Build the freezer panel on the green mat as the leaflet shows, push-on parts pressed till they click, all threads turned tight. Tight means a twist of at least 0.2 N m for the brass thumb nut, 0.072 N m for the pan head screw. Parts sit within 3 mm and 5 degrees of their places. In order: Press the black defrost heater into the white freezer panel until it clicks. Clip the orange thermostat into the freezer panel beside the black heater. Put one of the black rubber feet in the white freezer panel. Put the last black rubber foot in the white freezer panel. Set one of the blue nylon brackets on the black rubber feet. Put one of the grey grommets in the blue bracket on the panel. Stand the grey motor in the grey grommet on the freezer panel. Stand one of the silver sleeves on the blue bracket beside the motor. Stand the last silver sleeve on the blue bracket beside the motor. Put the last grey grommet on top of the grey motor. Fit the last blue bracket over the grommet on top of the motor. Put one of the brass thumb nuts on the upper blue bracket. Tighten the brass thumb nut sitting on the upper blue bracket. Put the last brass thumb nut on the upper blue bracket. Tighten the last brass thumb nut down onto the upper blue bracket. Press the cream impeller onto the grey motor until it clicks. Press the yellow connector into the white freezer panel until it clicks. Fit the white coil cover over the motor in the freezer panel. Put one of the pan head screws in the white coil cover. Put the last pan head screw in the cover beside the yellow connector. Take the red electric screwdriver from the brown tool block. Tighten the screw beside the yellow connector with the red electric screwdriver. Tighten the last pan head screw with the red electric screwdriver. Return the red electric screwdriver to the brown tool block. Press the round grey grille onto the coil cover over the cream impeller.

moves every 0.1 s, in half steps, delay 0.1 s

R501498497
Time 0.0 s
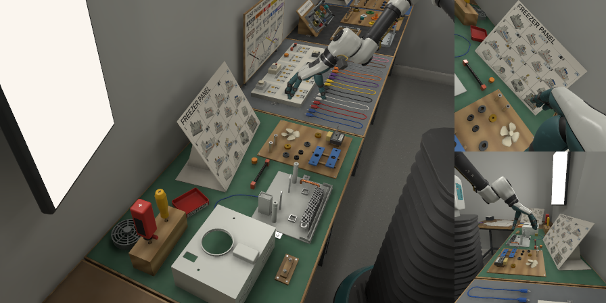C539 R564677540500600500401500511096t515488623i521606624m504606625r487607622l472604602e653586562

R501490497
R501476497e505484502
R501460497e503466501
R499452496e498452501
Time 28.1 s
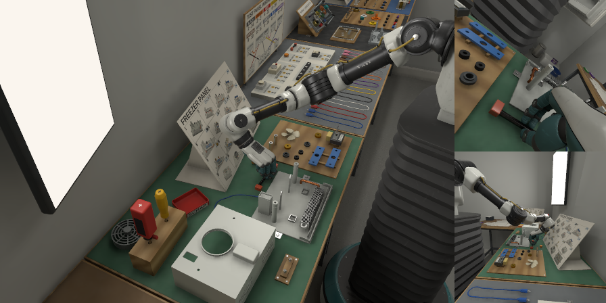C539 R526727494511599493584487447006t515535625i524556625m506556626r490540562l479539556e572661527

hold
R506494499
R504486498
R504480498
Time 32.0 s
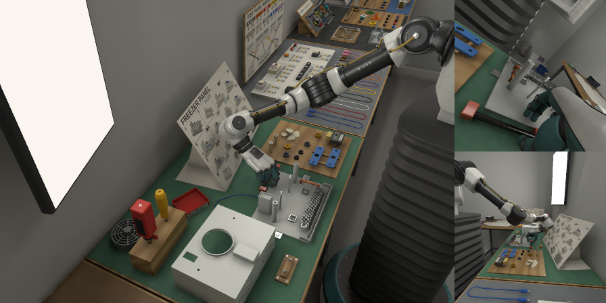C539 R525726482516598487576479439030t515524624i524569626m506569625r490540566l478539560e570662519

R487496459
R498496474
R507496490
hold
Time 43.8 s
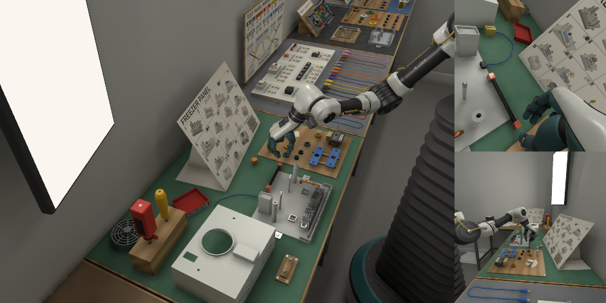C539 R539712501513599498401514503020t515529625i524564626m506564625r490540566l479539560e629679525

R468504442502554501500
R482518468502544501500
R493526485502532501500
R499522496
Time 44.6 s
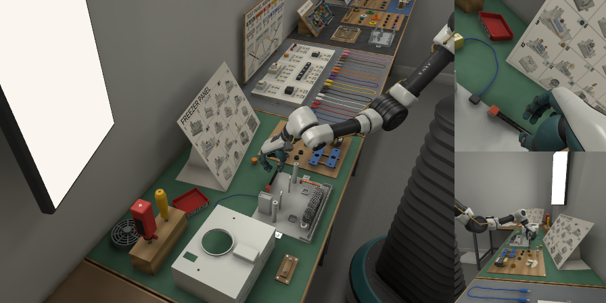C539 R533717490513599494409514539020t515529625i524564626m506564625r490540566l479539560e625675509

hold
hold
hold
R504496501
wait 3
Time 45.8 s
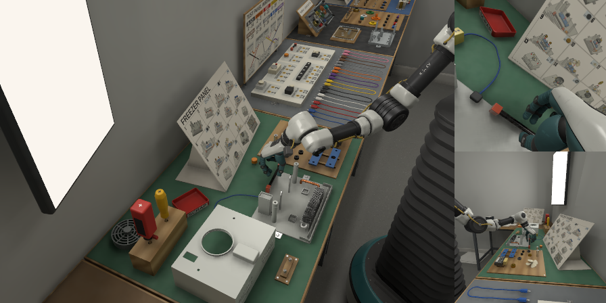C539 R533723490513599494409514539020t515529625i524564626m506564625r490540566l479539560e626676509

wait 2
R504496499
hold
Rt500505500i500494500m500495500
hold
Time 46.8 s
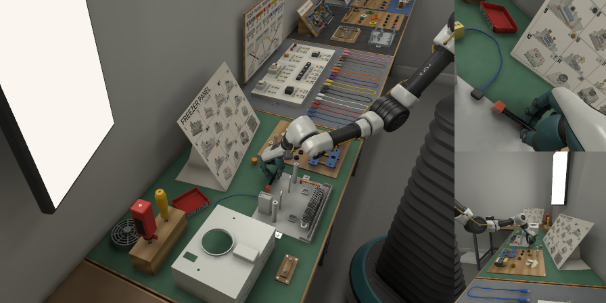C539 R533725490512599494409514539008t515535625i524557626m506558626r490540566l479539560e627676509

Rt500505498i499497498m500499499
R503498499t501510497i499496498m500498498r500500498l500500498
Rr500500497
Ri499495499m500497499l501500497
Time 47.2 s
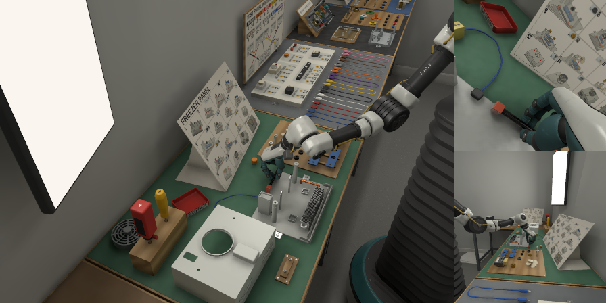C539 R533725490512599494409514539006t515536625i524557626m506557625r490540565l479539559e627676509

Rr500500497
Rr500500497l501501497
hold
R503490499r500500497l500500498
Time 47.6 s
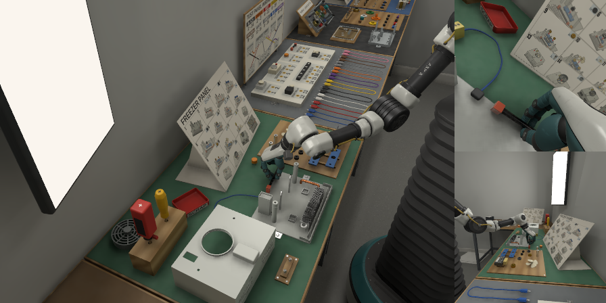C539 R533725490512599494409514539006t515536625i524556626m507557626r490540561l479540556e627676509

R503462499r500501497l500500498
R506424496
R516392485
R529378468502498501500m499496498r500501499l500501499
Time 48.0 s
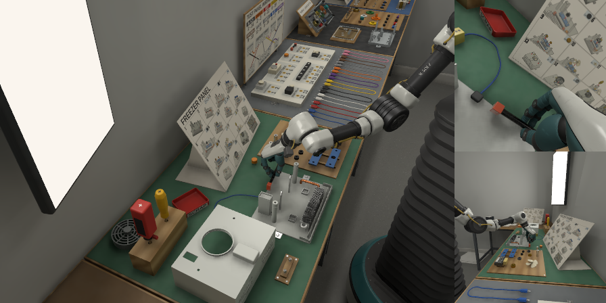C539 R533717489512599494409514539006t515536625i524556626m507557626r490541558l479540553e626675509

R545390440
R556414416
R562464395500502500500
R558510389500506500500
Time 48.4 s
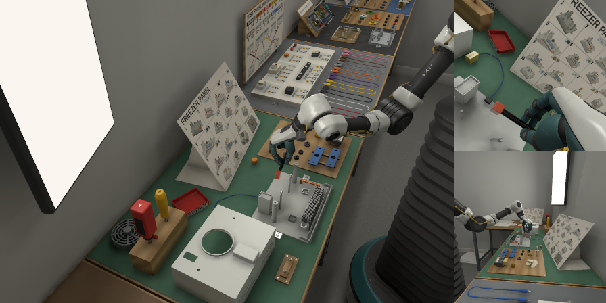C539 R541699478512599495409513539006t515536625i524556626m506557625r490541558l478541553e630675497

R547560400502508501500
R535588421502508501500
R522602453500506500500
R513590477
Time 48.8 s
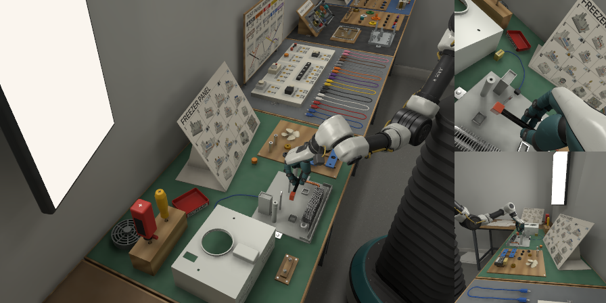C539 R549711460511599495411512543006t515536625i524556626m506557625r490541558l478541553e638675487

R507556494
R505522498500500500500
hold
R503496499
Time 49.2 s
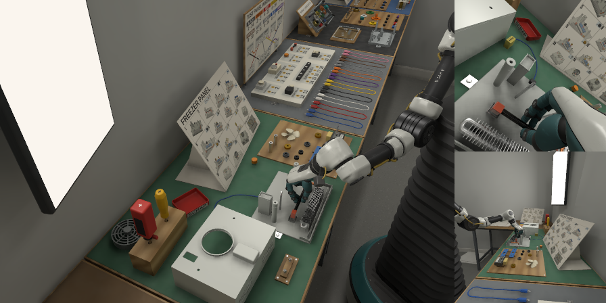C539 R550721459511599495411513544006t515536625i524556626m506557625r490541558l478541553e639675487

hold
R502498501499502497500
R499502502499504491500
R499504504498504489500
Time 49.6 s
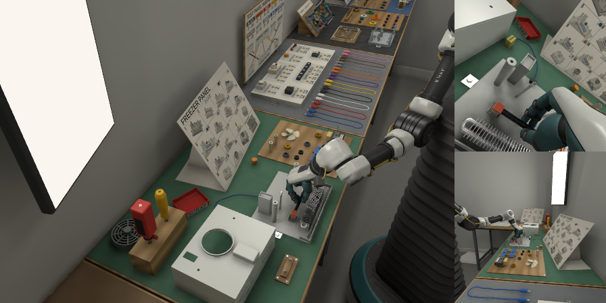C539 R550721458513599494412515545006t515536625i524556626m506557625r490541558l478541553e638675487

R499506504499502491500
R500506500
R503508499
R503506499
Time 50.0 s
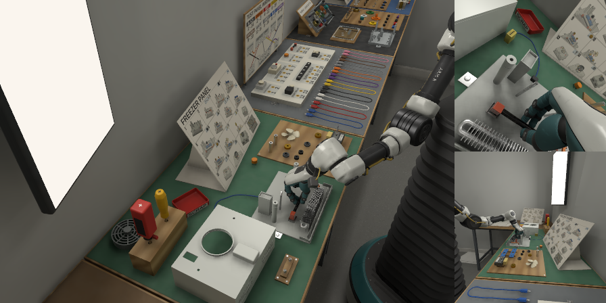C539 R550723459518598494413519546006t515536625i524556626m506557625r490541558l478541553e635674487

R504508499
hold
R502502501
hold
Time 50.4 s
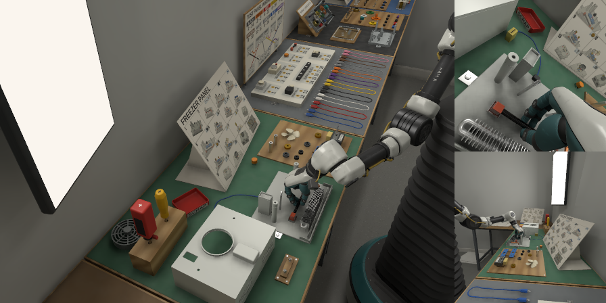C539 R550724459517598493413518545006t515536625i524556626m506557625r490541558l478541553e636674487

hold
Rt500509497m500498499r500501499
Rt500507498i499497499
Rt500502500i500499500m500499500r499500500
Rt500499500i500501500m500501500r500499501
Rt500497500i500503500m500503500
Rt500496500i500505500m500505500
Rm500504500
Ri500504500m500502500r500500501l500500501
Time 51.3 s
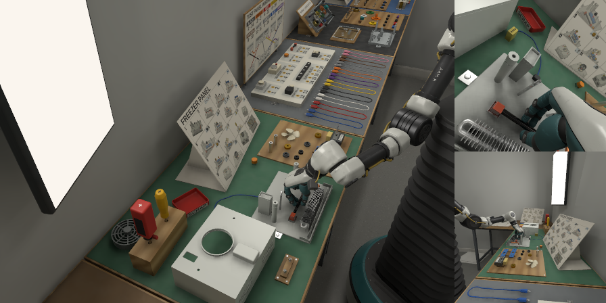C539 R550725459517598494413518546013t515532625i524560626m506560625r490541558l478541552e635674487

Rt500500499r500498503l501498503
Rt500501499i500501499r500498503l501497503
Ri500500499r500500505l501498503
R503494499i500499500
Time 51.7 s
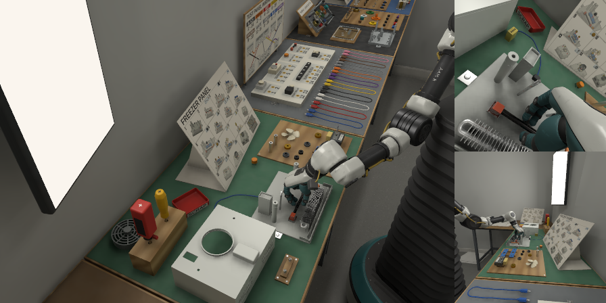C539 R550725459517598494413518546015t515531624i524562625m506561625r490539561l479538555e635674487

R503482499r500501503l500500502
R503472499r500500502
R502474501r500500502l500500502
hold
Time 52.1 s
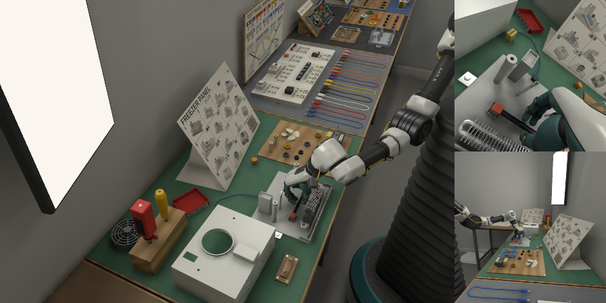C539 R550722459517598493413518546015t515532624i524561626m506561625r490540565l479538558e635674487

hold
Rl500501501
hold
R503496499t500505500i500494499m500496500
hold
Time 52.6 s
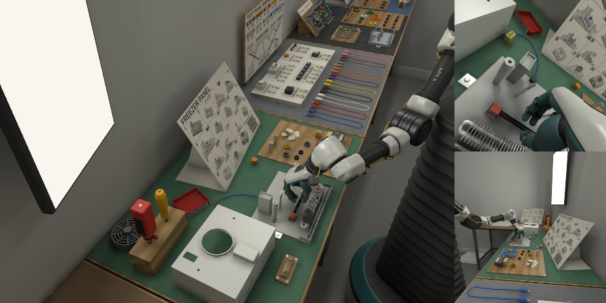C539 R550721459517598494413518546013t515532624i524560626m506561625r490540566l478539559e635674487

Rt500505500i500494500m500496500
Rt500505500i500496500m500496500
Rt500504500i500496500m500496500
Rt500504500i500496500m500496500
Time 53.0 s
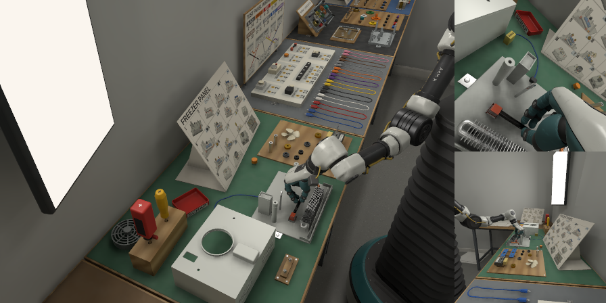C539 R550721459517598494413518546000t515539624i524553625m506555625r490540566l478539559e635674487

Rt500504500i500497500m500496500
Rt501504498i499498499m500498499
Rt501513495i498493497m500494497r500500498l501500498
Rt503522490i497489495m499490494r500500497l501500497
Rt502514495i498492497m500494497
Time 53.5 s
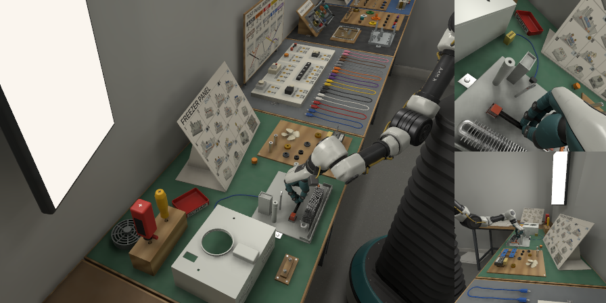C539 R550721459517598494413518546000t515543623i523551625m506551624r490540565l479539559e635674487

Rt501504499i499497499m500499500r500500497l501501497
R503500499t501501500i500498500m501500501r500500497
R503504499i500499500m500500501l500500498
R503508499t500502499r500501498l499501498
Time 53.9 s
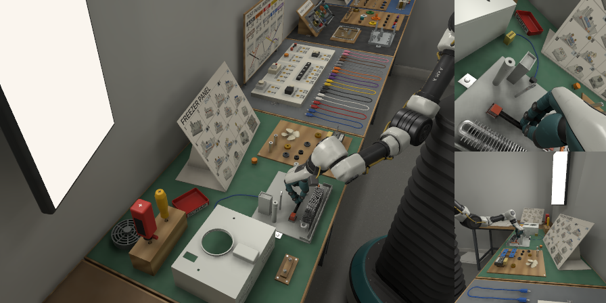C539 R550721459517598494413518546000t515543624i524551626m506550624r490540561l479540555e635674487

R504512499m500501500l500501499
R504514499t500508497i499496498m500499499r499501500
R507516498t501514495i498493497m500497499l500500501
R507518498t501508498i499496499m500500501
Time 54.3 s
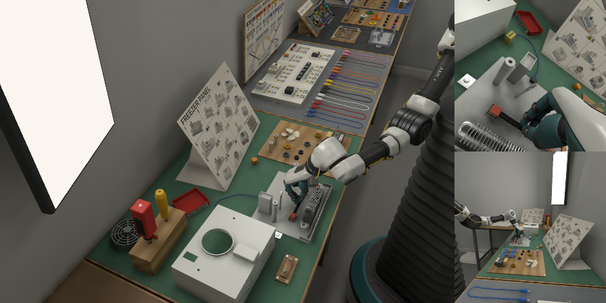C539 R549722459517598494413518546000t515542624i524550625m506549623r490541560l479541554e635673487

R507522498499502497500t501507498i499497499r500500501l500499501
R507526498l501499501
R507530498r500500501
R507534498
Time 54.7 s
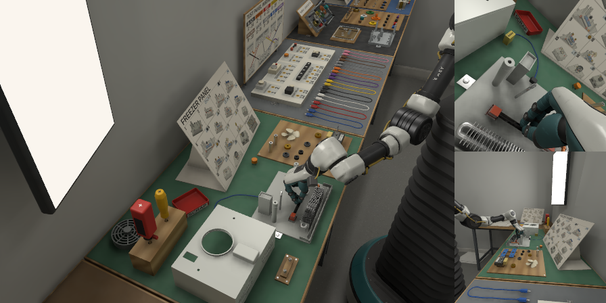C539 R549722459517598493413518546000t515542624i524549625m506549622r490541561l479540555e634673487

R508536496
R499500497500500500500
hold
hold
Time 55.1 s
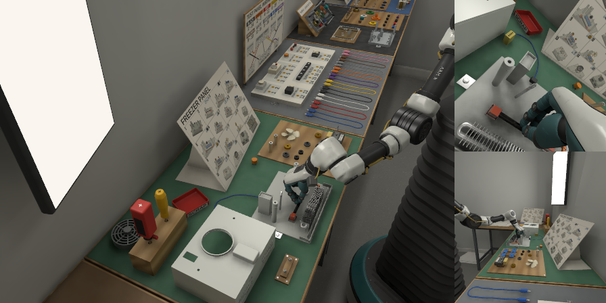C539 R549722459517598493413518546000t514542624i524550625m506550624r490541561l479540555e634673487

R501502498r500500501l500500501
hold
hold
R501494498
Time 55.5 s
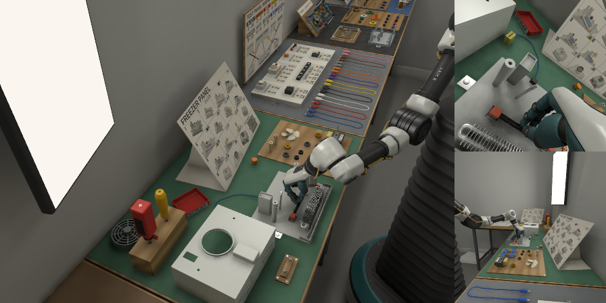C539 R549722459517598493413518546000t514542624i524549625m506550624r490541562l479540556e634673487

R501488498
R501486498
Rt501503499i499499499m501500500r500500499l500500499
hold
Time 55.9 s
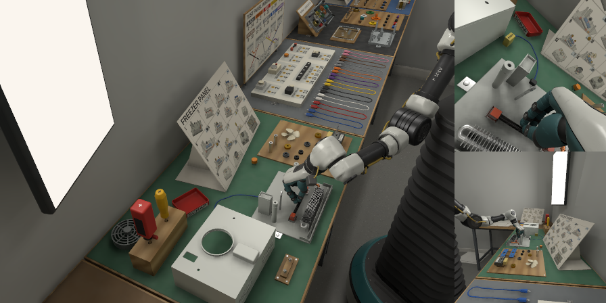C539 R548721459517598493413518546000t515543624i524550625m506551624r490541562l479540556e634673487

Rr500500498
Rm500499500
R502480501t500502499i500499500m499500500r500500499
R502454501t500497500i500503500m500504500r500500502l501500502
R502428501t500492500i501508500m500508500r500499505l501499503
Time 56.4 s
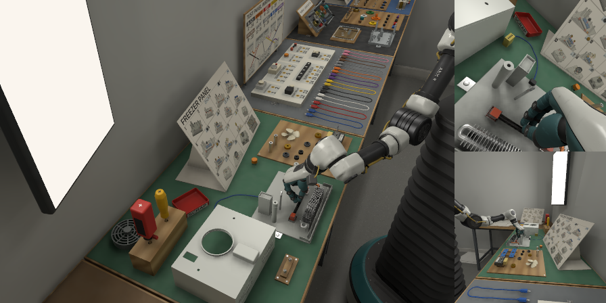C539 R548719459517598493413518546000t515543624i524551625m506552625r490541561l478540555e634673487

R503418499t500490501i500510501m500509501
R503432499i500508501l500500502
R503462499i500504500
Rl500500501
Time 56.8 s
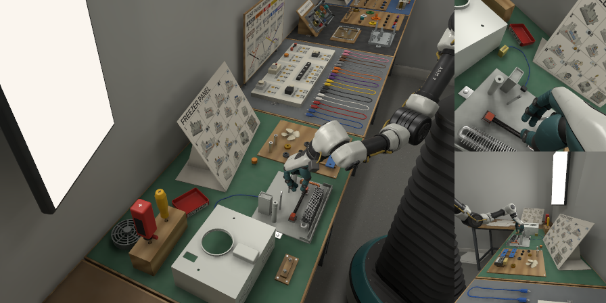C539 R548706459516598493413518546013t515533625i524561626m506561625r490540565l479539559e633671485

R503496499
hold
hold
Rt500495501i500506502m500497497
Rt500482502i498521503m499487485
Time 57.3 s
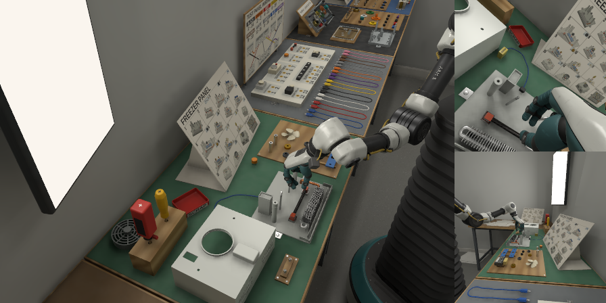C539 R548706459517598493413518546015t515532625i524563626m506560625r490540566l479539559e633671485

Rt500467501i497534501m499482467
Rt500462498i494536497m500488459
Rt500471496i494524495m501496469
Ri494511496m501500484
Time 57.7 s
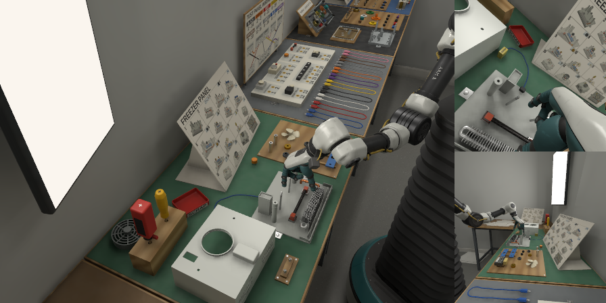C539 R548706459517598493413518546065t515493625i519603625m506543582r490540566l479539559e633671485

Rm500499494
Rm500500495
R502494505502498501500t500505501i499495500
R495482526505492504500t500512501i500489500
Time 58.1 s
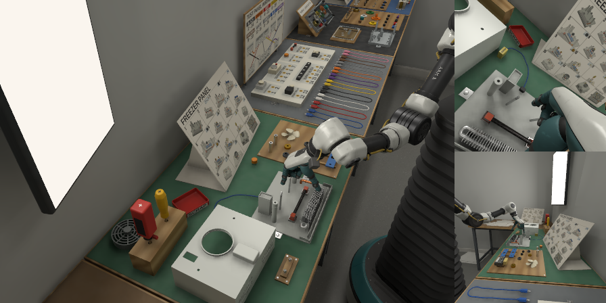C539 R548705459517598493413518546068t515489623i515600626m506543575r490540566l479539559e633671485

R486468555507482509500t500516501
R475460587508474514500t500513500
R467464607508470518500t500512500i500492499
R456476616512474526500t500513500i500488500
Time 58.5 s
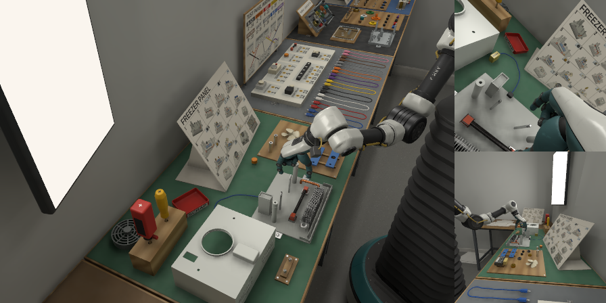C539 R544700474509600500406509533045t515506624i515589625m506544574r490540566l479539559e632676496

R449492611517480534500t500513500i500487500
R443514605521494542500t500511500i500488500
R445534599521506546500t500508500i500495500
R452556595523518547500t500501500i500496500
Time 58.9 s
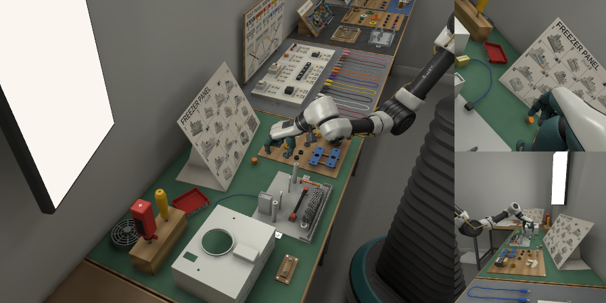C539 R532702495485598513405482527024t515520624i515574625m506543574r490540566l479539559e634681512

R463570589523526542500t500502500
R473572575521528535500t500502499i500495499
R480562561518526528500t501512498i501486497m500500498r500501498l500501498
R490536534511516517500t500503500i500496500m501500500r500501500l501500500
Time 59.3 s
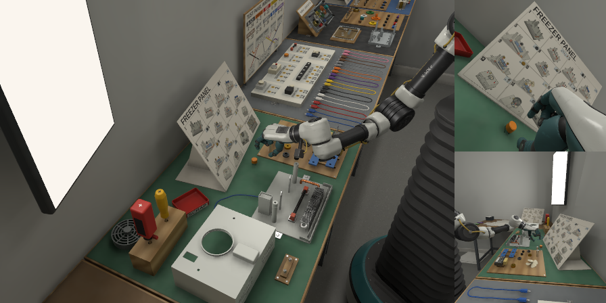C539 R525714511466589530418457537017t515524624i516568624m506543573r490540565l479539559e636682518

R497514514t501510498i501491498m500500498r500500498l500500499
Rt500494501i499508501m500500502r500500501l500500501
Ri499507501l500500501
Rm500500502
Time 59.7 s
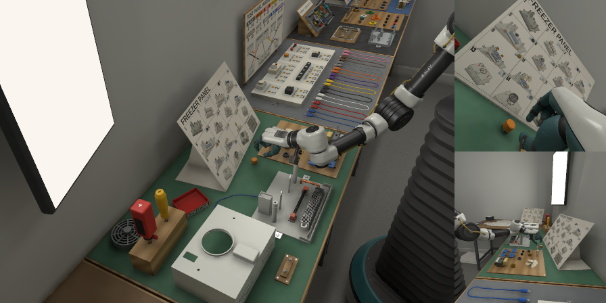C539 R524717513464588533420453538017t516525624i515569625m506543574r490540565l478539559e635682518

R498494499494508498500r500500501
R492490499482522491500
R485486499471534485500
R485484499466538483500
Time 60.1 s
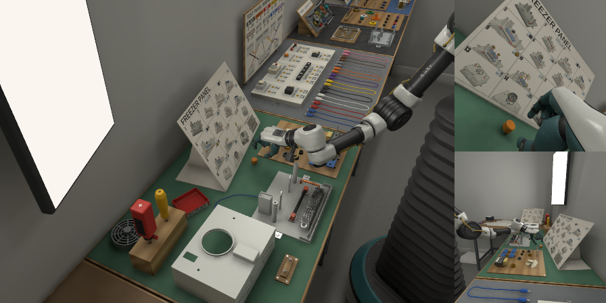C539 R522716513472592527424462552021t515522624i515572625m506543574r490540566l479539560e631679515

R487484502465538485500
R489482502464536489500
R486478503463536491500
R484476503462534493500
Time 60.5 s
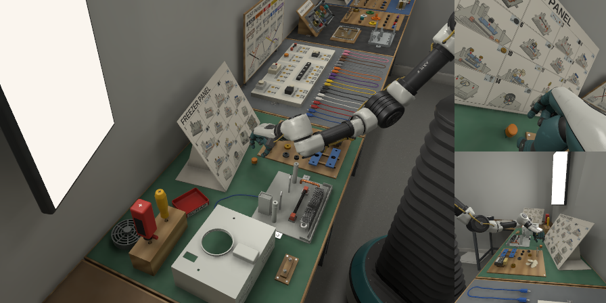C539 R520714512485598509437483576021t515521624i515572625m506543574r490540566l479539560e621672512

R485486501468530495500
R491508501475524497500
R496522499485514499500
R501514498492506499500
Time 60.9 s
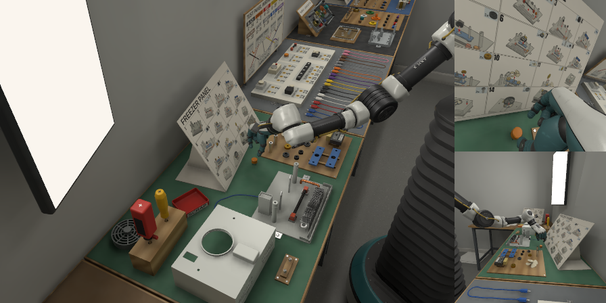C539 R517715512487599494450499587021t515521624i515572625m506543574r490540566l479539560e616667511

hold
hold
R504496501
hold
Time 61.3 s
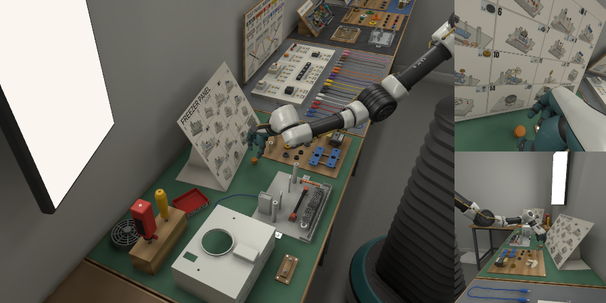C539 R517715512488599493451500587021t515521624i515572625m506543574r490540566l479539560e615667511

hold
R502512501
R500528500
R500538500
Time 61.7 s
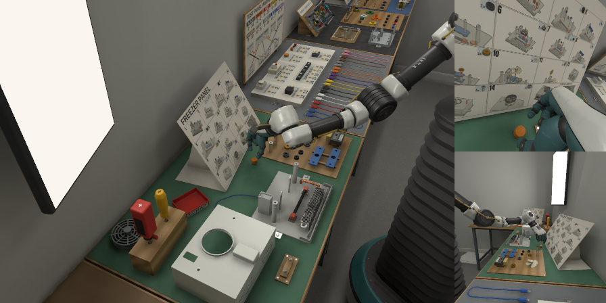C539 R517718512488599493451500587021t515521624i515572625m506543574r490540566l479539560e615666510

R500534500
R502528501
R504518499
R504508499
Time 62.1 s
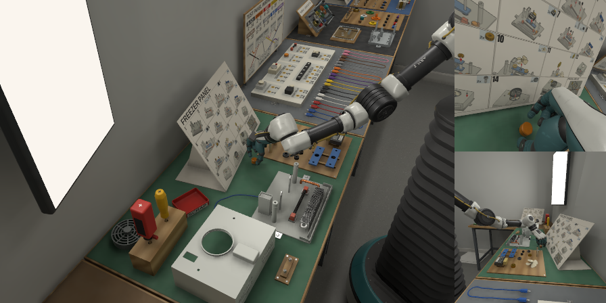C539 R517725512488599493451500587021t515521624i515572625m506543574r490540566l479539560e614665509

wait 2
R503494499
hold
Rt500505500i500495500
hold
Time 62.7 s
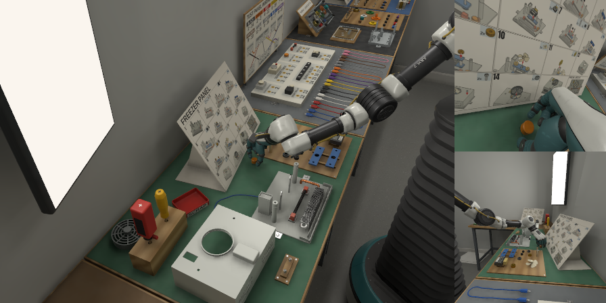C539 R517725512488599493451500587020t515522624i515571625m506543574r490540566l479539560e615666509

Rt500505500i500495500
Rt500504500i500495500
Rt499504500i500495500
Ri500495500
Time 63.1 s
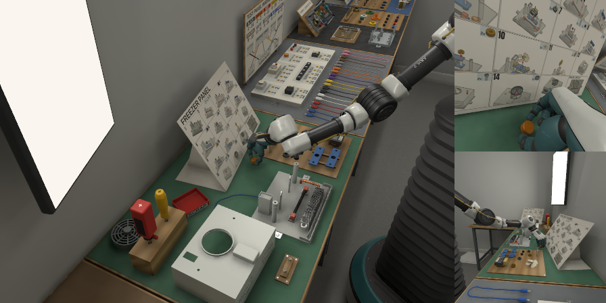C539 R517725512488599493451500587011t515528624i515564626m506543574r490540566l479539560e615666509

Rt499504500i500495500
Rt500501500i500498500
Rt501505499i501494498m500500498r500500499l500500499
Rt501508498i501491497m500500497r500500497l501500497
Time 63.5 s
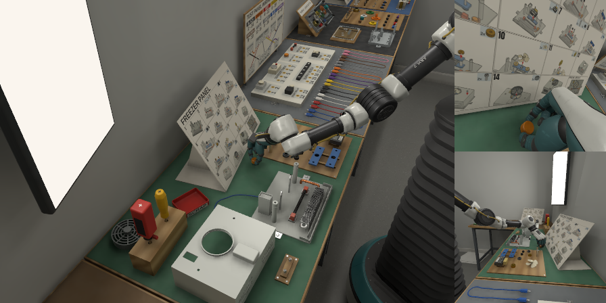C539 R517725512488599493451500587009t515529625i515562626m506543574r490540566l479539559e615666509

Rm500500497
Rt501510498i502491498m500500497r500500497
Rm500500497r500500497l501500497
Rm500500497
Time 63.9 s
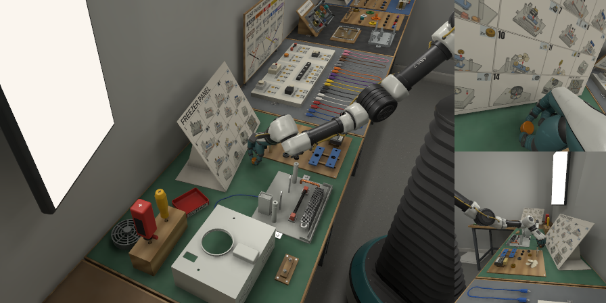C539 R517725512488599493451500587008t515530625i516562626m507544570r490540562l479539556e615666509

Ri501491497m500500497r500500497
R504492499m500500497r500500497l500500498
R515466499502498501500
R531438496502496501500m500500497r500501497l500501498
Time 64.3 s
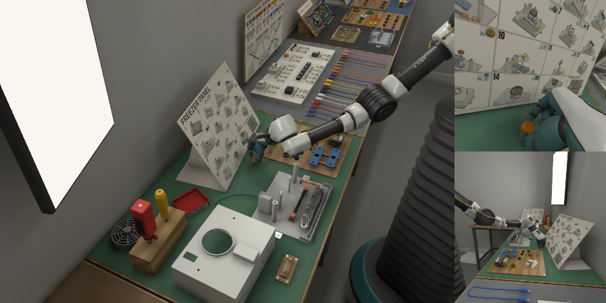C539 R517724512488599493450500587008t515530625i516562626m507544567r490540559l479539553e615667510

R556426493500494500500
R576430490500492500500
R593440485m500501498r499501499l500501499
R608456471500500500500
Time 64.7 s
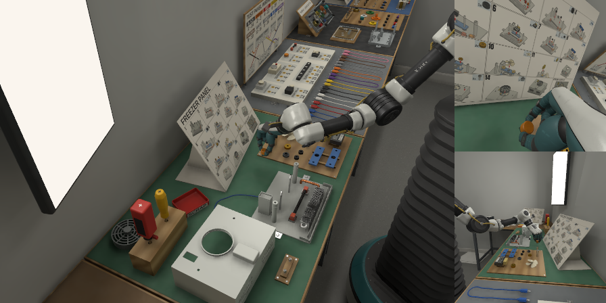C539 R530711510487599493447499585008t515530625i516562625m507544564r490541557l479540552e626676517

R623476455499508497500
R627498438499518497500r500501499l500501499
R616510421501528498500
R597520399501536498500
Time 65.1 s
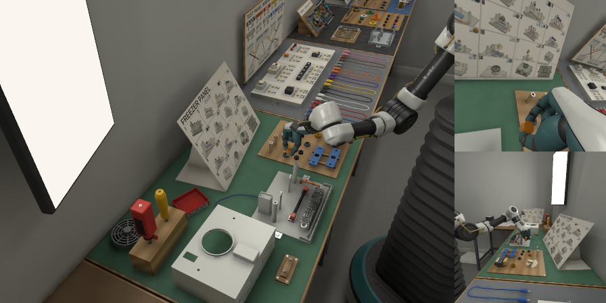C539 R552709500487599494455500589008t515530625i516562625m507545563r490542556l478542551e641684510

R571524388501540498500
R545536401500534500500
R525540432500524500500
R514530467
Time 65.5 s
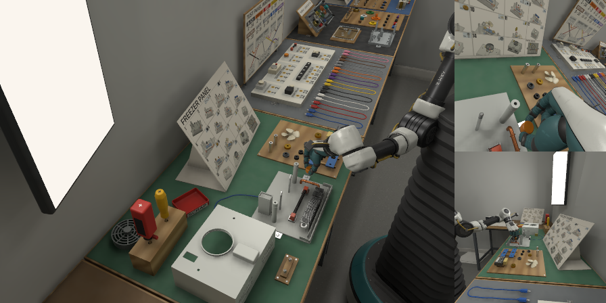C539 R562716483486599497476499597008t515530625i516562625m507545563r490542556l478542551e647682493

hold
hold
hold
hold
